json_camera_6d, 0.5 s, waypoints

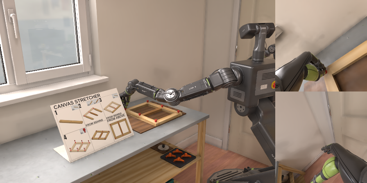R 851 -219 2050, -78 60 20, 17 -10 98, 96, tips 15 -12 123, 21 106 124, 4 106 125, -13 107 122, -28 104 102. L -90 105 1871, -3 93 36, 67 28 -68, 0, tips 15 -41 124, 24 -50 126, 6 -49 125, -10 -41 61, -22 -40 56. Base. Camera 712, -2 -95 -30
{"right": {"position": [0.851, -0.219, 2.050], "rotation": [-0.605, -0.796, 0.030, 0.173, -0.095, 0.980], "gripper": 0.096, "thumb": [0.015, -0.012, 0.123], "index": [0.021, 0.106, 0.124], "middle": [0.004, 0.106, 0.125], "ring": [-0.013, 0.107, 0.122], "little": [-0.028, 0.104, 0.102]}, "left": {"position": [-0.090, 0.105, 1.871], "rotation": [0.739, -0.218, 0.637, 0.673, 0.282, -0.684], "gripper": 0.000, "thumb": [0.015, -0.041, 0.124], "index": [0.024, -0.050, 0.126], "middle": [0.006, -0.049, 0.125], "ring": [-0.010, -0.041, 0.061], "little": [-0.022, -0.040, 0.056]}, "base": [0.000, 0.000, 0.000]}

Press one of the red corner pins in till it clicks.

{"right": {"position": [0.852, -0.219, 2.050], "rotation": [-0.605, -0.795, 0.030, 0.173, -0.095, 0.980], "gripper": 0.096, "thumb": [0.015, -0.012, 0.123], "index": [0.021, 0.106, 0.124], "middle": [0.004, 0.106, 0.125], "ring": [-0.013, 0.107, 0.122], "little": [-0.028, 0.104, 0.102]}, "left": {"position": [-0.086, 0.121, 1.875], "rotation": [0.740, -0.215, 0.638, 0.673, 0.270, -0.689], "gripper": 0.000, "thumb": [0.016, -0.053, 0.120], "index": [0.022, -0.042, 0.123], "middle": [0.006, -0.042, 0.123], "ring": [-0.010, -0.042, 0.059], "little": [-0.022, -0.041, 0.053]}, "base": [0.000, 0.000, 0.000]}
